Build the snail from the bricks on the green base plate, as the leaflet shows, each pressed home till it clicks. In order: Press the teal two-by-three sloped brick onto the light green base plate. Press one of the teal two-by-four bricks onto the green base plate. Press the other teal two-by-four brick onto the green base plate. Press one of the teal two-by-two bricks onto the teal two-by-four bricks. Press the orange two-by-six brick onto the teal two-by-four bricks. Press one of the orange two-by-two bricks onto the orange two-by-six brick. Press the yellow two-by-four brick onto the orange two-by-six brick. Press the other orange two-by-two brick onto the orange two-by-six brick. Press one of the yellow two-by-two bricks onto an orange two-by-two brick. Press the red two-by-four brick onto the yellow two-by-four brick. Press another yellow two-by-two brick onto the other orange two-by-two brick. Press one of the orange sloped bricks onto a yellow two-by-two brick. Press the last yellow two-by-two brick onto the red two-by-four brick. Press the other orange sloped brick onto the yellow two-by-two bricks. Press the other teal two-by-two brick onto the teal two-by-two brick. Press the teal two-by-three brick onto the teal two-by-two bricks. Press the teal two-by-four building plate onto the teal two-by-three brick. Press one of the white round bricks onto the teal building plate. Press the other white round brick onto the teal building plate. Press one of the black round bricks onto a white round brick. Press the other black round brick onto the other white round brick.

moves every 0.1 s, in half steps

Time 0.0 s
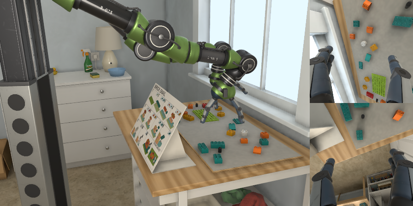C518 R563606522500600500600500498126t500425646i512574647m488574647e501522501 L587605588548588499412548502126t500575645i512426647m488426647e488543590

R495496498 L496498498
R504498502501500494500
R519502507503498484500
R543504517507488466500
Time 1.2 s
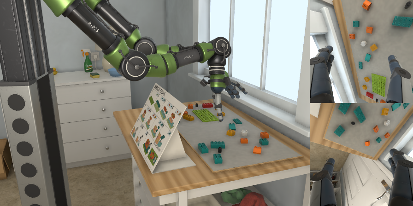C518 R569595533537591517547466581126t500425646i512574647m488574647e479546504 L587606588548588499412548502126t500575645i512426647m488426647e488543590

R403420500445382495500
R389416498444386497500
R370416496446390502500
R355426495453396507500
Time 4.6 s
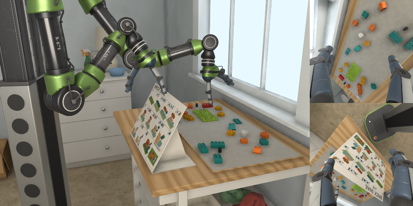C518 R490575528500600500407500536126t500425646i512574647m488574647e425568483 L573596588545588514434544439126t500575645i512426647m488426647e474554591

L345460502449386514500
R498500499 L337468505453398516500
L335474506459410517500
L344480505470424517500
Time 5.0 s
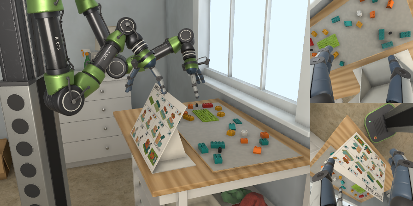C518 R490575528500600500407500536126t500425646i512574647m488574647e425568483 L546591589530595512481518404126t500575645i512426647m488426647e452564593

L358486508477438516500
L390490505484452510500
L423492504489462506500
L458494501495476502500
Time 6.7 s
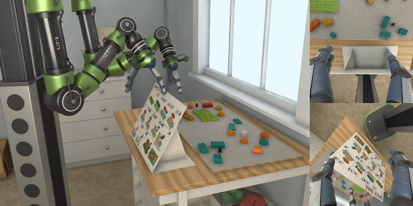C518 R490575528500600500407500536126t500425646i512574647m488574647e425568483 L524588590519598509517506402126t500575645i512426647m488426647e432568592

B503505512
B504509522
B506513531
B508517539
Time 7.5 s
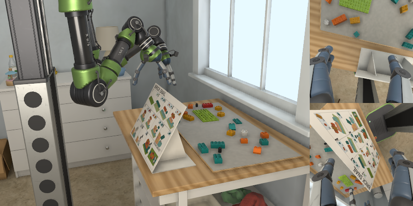C518 R496575564500600500401500513126t500425646i512574647m488574647e441568502 L514588631516598514540506408126t500575645i512426647m488426647e425568610

B513530572
B514532577
B515534580
B516535583
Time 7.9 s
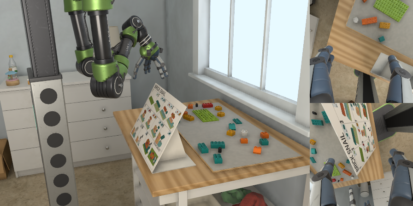C518 R493575598500600500400500490126t500425646i512574647m488574647e453568525 L495588668513598517560506420126t500575645i512426647m488426647e413568627

B516536584
B515536584
B515536583
B515535581
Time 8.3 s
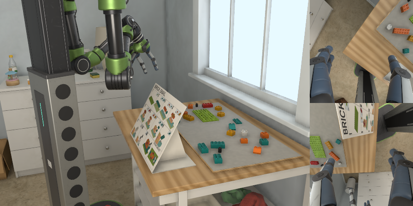C518 R481575634500600500406500466126t500425646i512574647m488574647e461568553 L466588702508598519577506437126t500575645i512426647m488426647e397568642

B514533579
B513531575
B513529570
B513527565
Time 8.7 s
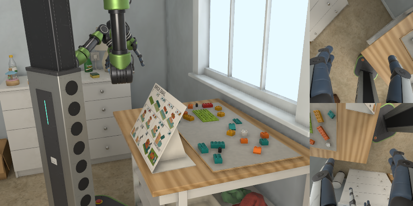C518 R464575662500600500416500446126t500425646i512574647m488574647e461568579 L434588725504598521589506455126t500575645i512426647m488426647e379568651

B511525559
B510522551
L500498496 B509518543
B507515536
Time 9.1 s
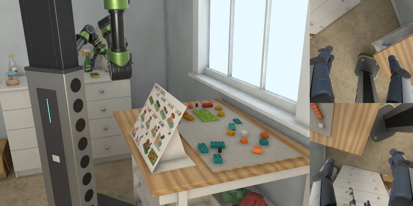C518 R449575678500600500424500435126t500425646i512574647m488574647e458568597 L410589736501598521595506469126t500575645i512426647m488426647e366568656

B505511527
B503507518
B502503509
hold
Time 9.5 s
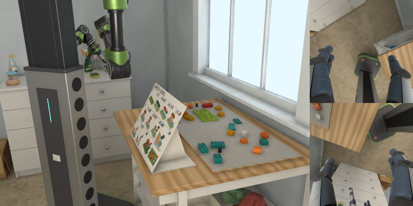C518 R444575682500600500428500431126t500425646i512574647m488574647e457568604 L402588739500598521596506473126t500575645i512426647m488426647e361568657

hold
hold
hold
hold
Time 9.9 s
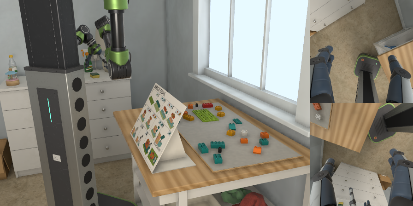C518 R444575682500600500427500431126t500425646i512574647m488574647e457568604 L403588739500598521596506473126t500575645i512426647m488426647e361568657

R519506498503502499500t500506500i500494500m500494500
R545514494504504500500t500512500i500488500m500488500
R585528482504510500500t500511500i500489500m500489500
R619542466502516501500t500511499i500490499m500490499
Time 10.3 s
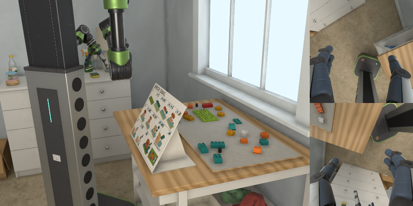C518 R453578681500600501425501434108t500437646i512562647m488562647e458568600 L403588739500598521596506473126t500575645i512426647m488426647e361568657

R642552453499522502500t500511500i500489500m500489500
R650556446499524502500t500511500i500489500m500489500
R653558445499526502500t500512500i500488500m500488500
R653560445500524500500t500511500i500489500m500489500
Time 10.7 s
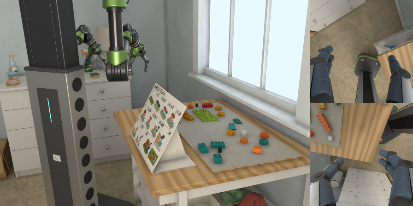C518 R478587673498600501417498444080t500451646i512548647m488548647e457567586 L403588739500598521596506473126t500575645i512426647m488426647e361568657

R654560443500524500500t500511500i500489500m500489500
R653560440500524500500t500512500i500488500m500488500
R652560437501526498500t500512500i500488500m500488500
R652560437501524498500t500504500i500497500m500497500
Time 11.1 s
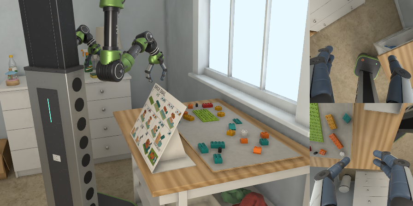C518 R503598664496600501410497457052t500465646i512534647m488534647e449566583 L403588739500598521596506473126t500575645i512426647m488426647e361568657

R651560435501524498500t500515497i500488498m500488498
R652560433501524498500t500503499i500498499m500498499
R652560433501526498500t500515496i500488498m500488498
R652560433501526498500t500497501i500501501m500501501
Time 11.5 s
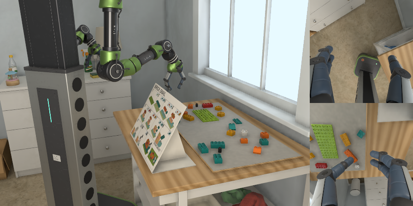C518 R525606655496600502405497468038t500473644i512528646m488528646e447567592 L403588739500598521596506473126t500575645i512426647m488426647e361568657

R652560433501524498500
R652560433500524500500
R652560433500524500500
R652560433501524498500
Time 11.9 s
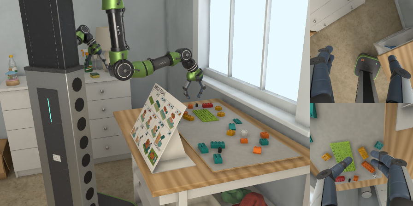C518 R554618643495600503401496484043t500470645i512530647m488530647e459568601 L403588739500598521596506473126t500575645i512426647m488426647e361568657

R650558432501524498500
R649558430501524498500
R646558426501524498500
R640560419501524498500
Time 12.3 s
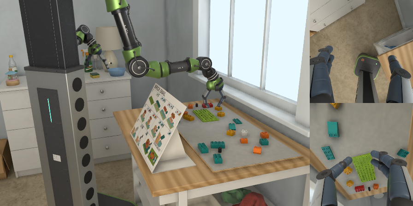C518 R578629631495600505400495497043t500469645i512530647m488530647e477566606 L403588739500598521596506473126t500575645i512426647m488426647e361568657

R626562417500524500500
R609560420500522500500
R579550437499516497500
R550538457499510497500
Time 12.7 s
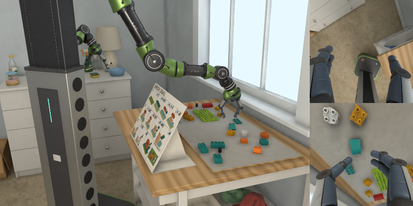C518 R596639619495600506401495509043t500469645i512530647m488530647e497559606 L403588739500598521596506473126t500575645i512426647m488426647e361568657

R525528479
R510520492
R501512498
hold
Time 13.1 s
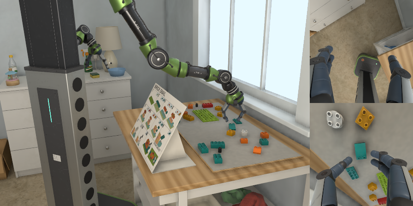C518 R598643617496600506401495510043t500469645i512530647m488530647e502557606 L403588739500598521596506473126t500575645i512426647m488426647e361568657

R498500499
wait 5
R497496501
hold
R497496501
hold
hold
R496508509
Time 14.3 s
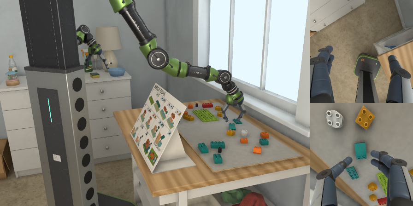C518 R598642618496600506401496510043t500469645i512530647m488530647e502557606 L403588739500598521596506473126t500575645i512426647m488426647e361568657

R494518517
R494528517
R496530509
R497530503
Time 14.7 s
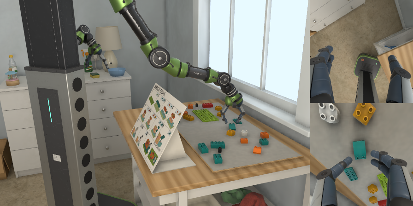C518 R598647620496600505401495510043t500469645i512530647m488530647e504556607 L403588739500598521596506473126t500575645i512426647m488426647e361568657

R498526499t500504500i500496500m500496500
R498518499t500511500i500488500m500488500
R498510499t500508498i500493498m500493498
Rt500502500i500498500m500498500
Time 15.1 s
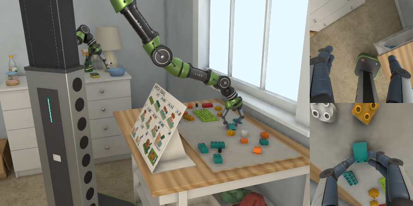C518 R598651620496600506401495510029t500477645i512522646m488523647e506554608 L403588739500598521596506473126t500575645i512426647m488426647e361568657

Rt500503499i500497499m500497499
Rt500516495i500487497m500486497
R498496499t500528488i500477492m500477492
R498486499t500532483i500474489m500474489
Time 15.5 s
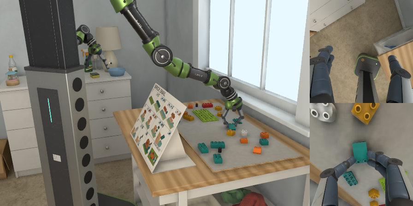C518 R598651620496600506401495510025t500479644i512521646m488521646e506554608 L403588739500598521596506473126t500575645i512426647m488426647e361568657

R496476498500502500500t500531484
R490472498501514498500m500474489
R477476498500534500500i500474489
R461478498500566500500
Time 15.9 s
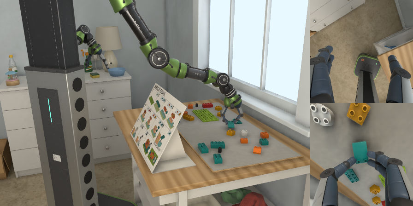C518 R596647620497600506402495521024t500480644i512521646m488521646e502556608 L403588739500598521596506473126t500575645i512426647m488426647e361568657

R448478498500594500500
R443488496500612500500
R443504496498616499500
R452514495498598499500
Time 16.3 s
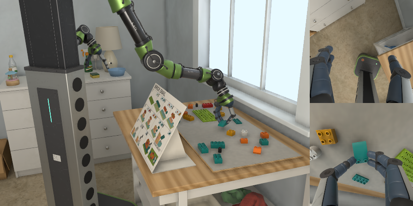C518 R587646620501600508433495574024t500480644i512521646m488521646e496560609 L403588739500598521596506473126t500575645i512426647m488426647e361568657

R464516497498572499500
R479514497498542499500
R487514499
R494510499499506502500
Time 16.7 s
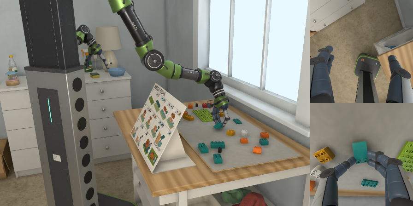C518 R583648619503600506453496588024t500480644i512521646m488521646e496559611 L403588739500598521596506473126t500575645i512426647m488426647e361568657

hold
hold
R498500499t500529486m500473489
hold
hold
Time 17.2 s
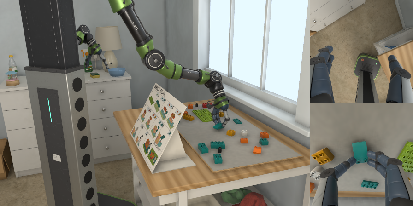C518 R583649619502600506453496588024t500480644i512521646m488521646e497559611 L403588739500598521596506473126t500575645i512426647m488426647e361568657

R498504499
R498510499
R498510499
hold
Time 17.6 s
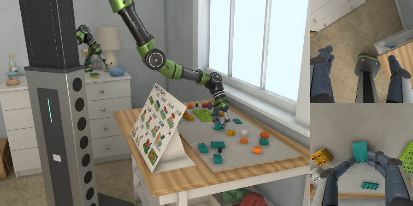C518 R583651619502600506453496588024t500480644i512521646m488521646e498558611 L403588739500598521596506473126t500575645i512426647m488426647e361568657

hold
hold
Rt500522490i500480492m500479492
R498498499t500508498i500493498m500493498
Rt500499500i500501500m500501500
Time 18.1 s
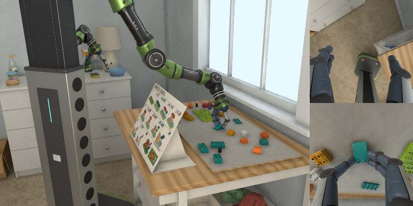C518 R583651619502600506453496588026t500478644i512521646m488522646e498558611 L403588739500598521596506473126t500575645i512426647m488426647e361568657

R498492499t500498500i500502500m500502500
R498470499t500498500i500503500m500503500
R498448499500502500500t500497500i500504500m500504500
R496450498500516500500t500493500i500506500m500506500
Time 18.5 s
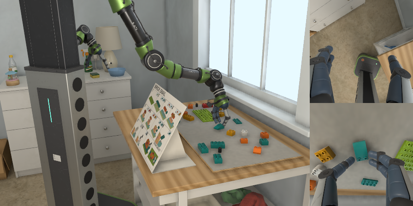C518 R583646619502600506454496589034t500475644i512526646m488526646e496559611 L403588739500598521596506473126t500575645i512426647m488426647e361568657

R496468498500534500500t500494501
R497486501499566502500
R500492500499594502500t500498501
R500494500500614504500
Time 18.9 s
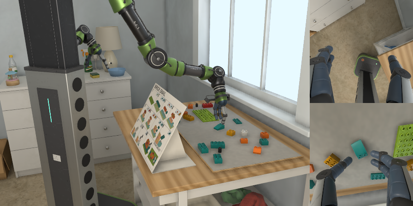C518 R583643619504600505491495600043t500469645i512529646m488530646e500557612 L403588739500598521596506473126t500575645i512426647m488426647e361568657

R496494498500624504500
R491492496502628505500
R485490495502630505500
R481490493504630506500
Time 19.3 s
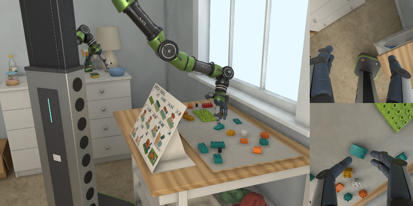C518 R582643619505600503561495579044t500469645i512530646m488530646e513549614 L403588739500598521596506473126t500575645i512426647m488426647e361568657

R483490494504630506500
R486492496505628504500
R492492498505628504500
R497492501505630502500
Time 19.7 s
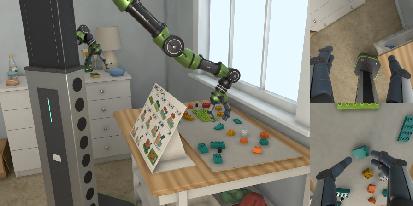C518 R581642619505600501598495517044t500469645i512530646m488530646e520544611 L403588739500598521596506473126t500575645i512426647m488426647e361568657

R502492501506630501500
R509492500507630499500
R512494499505628498500
R511492501505620498500
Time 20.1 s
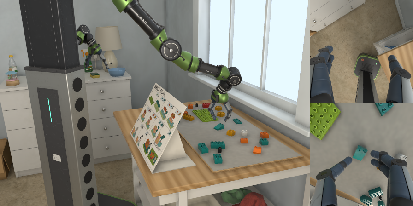C518 R583641619505600500584495445044t500469645i512530646m488530646e517547605 L403588738500598521596506473126t500575645i512426647m488426647e361568657

R504494500505608498500
R500494500503584497500
R498498499503558497500
R498504499501532498500
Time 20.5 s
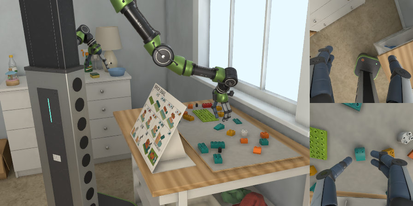C518 R583640619506600499552496415044t500469645i512530646m488530646e509553602 L403588739500598521596506473126t500575645i512426647m488426647e361568657

R498512499501514498500
R498512499
R498506499
hold
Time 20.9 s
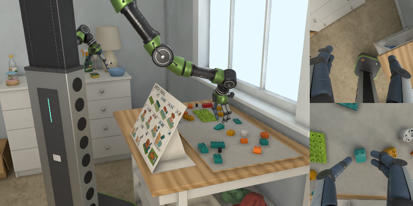C518 R584642619506600498547496412044t500469645i512530646m488530646e508553602 L403588739500598521596506473126t500575645i512426647m488426647e361568657

hold
R497520503500494500500
R498540504501490498500
R498548504
R497538501t500504500i500496500m500496500
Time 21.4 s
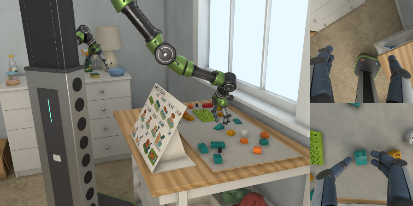C518 R583648620507600499550496413044t500469645i512530646m488530646e512551602 L403588739500598521596506473126t500575645i512426647m488426647e361568657

R497524501500498500500t500512500i500489500m500488500
Rt500503500i500499500m500499500
Rt500509497i500493498m500493498
Rt500520492i500484495m500484495
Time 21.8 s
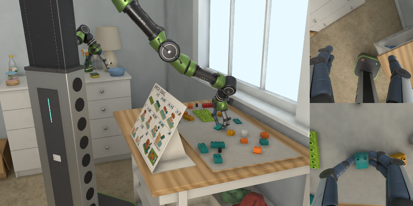C518 R583651620507600499551496414030t500476645i512524646m488524646e516548603 L403588739500598521596506473126t500575645i512426647m488426647e361568657

R496498498t500531485i500474491m500474491
R496496498t500530485i500474490m500474490
R498486499
R497476501500498500500
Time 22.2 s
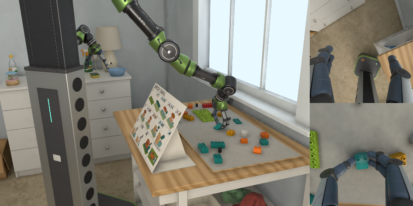C518 R583651620507600499551496414025t500480644i512522646m488522646e515549603 L403588739500598521596506473126t500575645i512426647m488426647e361568657

R495470506500484500500
R493472516500464500500
R485470533500432500500
R482468549500404500500
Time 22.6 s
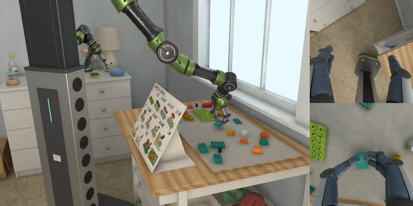C518 R583646622507600500565496424025t500480644i512522646m488522646e514549604 L403588738500598521596506473126t500575645i512426647m488426647e361568657

R475472559500382500500
R472476562500372500500
R469484563499370502500
R471486564499368502500
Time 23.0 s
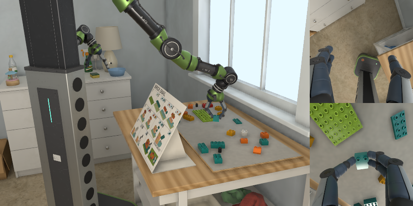C518 R579643632506600505599495485025t500480643i512522646m488522646e517546612 L403588739500598521596506473126t500575645i512426647m488426647e361568657

R475488563499368502500
R477488564499368502500
R479492565500368500500
R481494566500368500500
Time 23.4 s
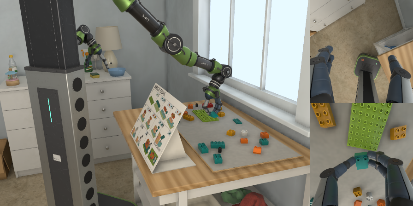C518 R576641642501600507587495549025t500480643i512522646m488522646e518542623 L403588739500598521596506473126t500575645i512426647m488426647e361568657

R483496567500368500500
R486496568498368499500
R488496569498368499500
R490496570498368499500
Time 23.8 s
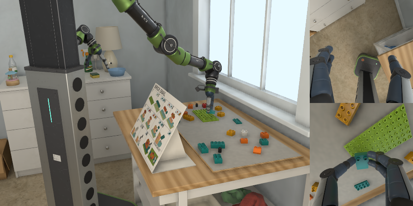C518 R573641655495600506519495598025t500480643i512522646m488522646e512545631 L403588739500598521596506473126t500575645i512426647m488426647e361568657

R489496572500368500500
R489498572500368500500
R484498569501368498500
R483498567501368498500
